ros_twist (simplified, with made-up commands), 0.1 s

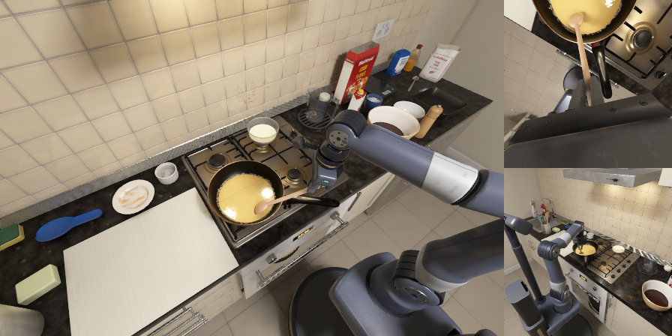R 386 159 245, 8 10 -99, 78 -63 0, 12. Base. Camera 137 483 792, 56 -29 -78, -47 -88 -1

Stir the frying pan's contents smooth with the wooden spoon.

twist: {linear: {x: 0.090, y: 0.111, z: -0.008}, angular: {x: 0.00, y: 0.00, z: 0.00}}
gripper: {position: 0.000}
cmd_vel: {linear: {x: 0.000, y: 0.000}, angular: {z: 0.00}}
